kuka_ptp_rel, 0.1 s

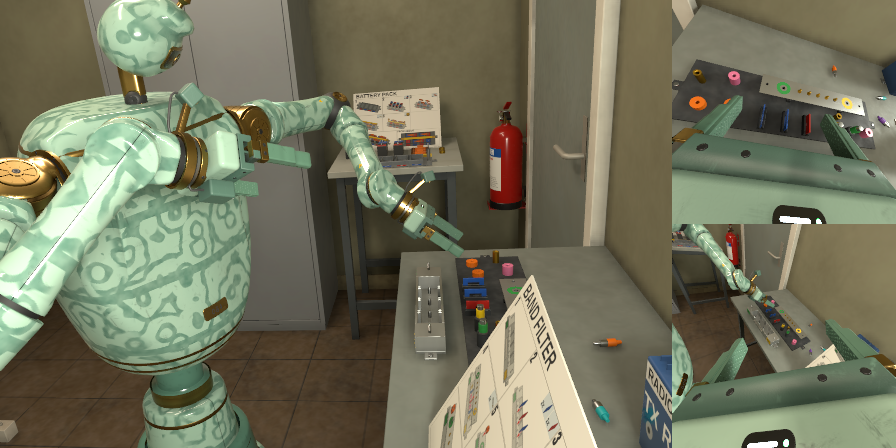R joints 64 46 -34 134 -108 69 -42, 377 -51 1277, 24 90 -36, 90 -8 43, 110. L joints 5 90 -35 128 20 -61 -59, 432 456 988, 76 26 -60, 38 -92 8, 110. Torso joints 390. Camera 879 -628 1469, -54 77 -34, 83 54 -10

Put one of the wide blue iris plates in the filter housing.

L: PTP_REL {A1 -0.20, A2 0.06, A3 -0.16, A4 0.00, A5 0.87, A6 -1.09, A7 -0.21}
